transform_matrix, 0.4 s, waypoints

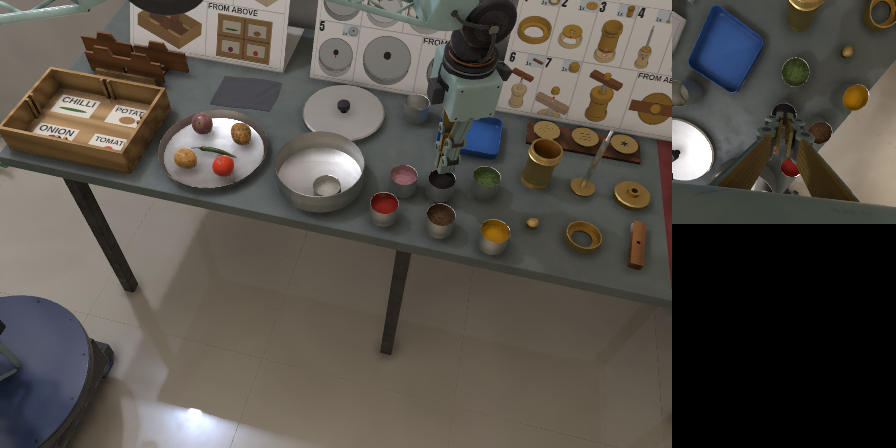R 1026 469 98, 0 0 -100, 43 -90 0, 5. Base. Camera 997 -366 955, -14 59 -80, 97 24 1
matrix: 0.904 0.428 -0.002 1.026 0.428 -0.904 -0.002 0.469 -0.003 0.001 -1.000 0.098; gripper: 0.005
base: 0.000 0.000 0.000

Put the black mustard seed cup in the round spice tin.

matrix: 0.904 0.429 0.001 1.027 0.429 -0.904 -0.001 0.470 0.000 0.002 -1.000 0.062; gripper: 0.007
